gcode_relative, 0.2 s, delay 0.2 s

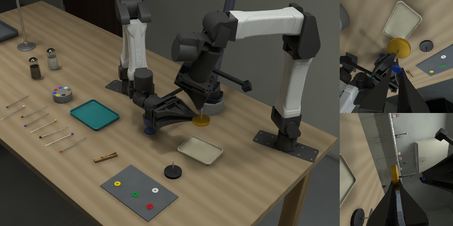R 239 62 933, 24 97 1, -3 0 100, 10. L 252 86 994, -2 -37 -93, 96 24 -12, 17. Camera 1159 529 1687, -70 -42 -59, -52 85 1

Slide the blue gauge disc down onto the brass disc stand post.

T1 G91 G1 X0.0 Y0.0 Z0.0 A0.0 B0.0 C0.0 S0.0
T2 G91 G1 X-0.2 Y0.0 Z-0.6 A0.0 B0.0 C0.0 S14.7
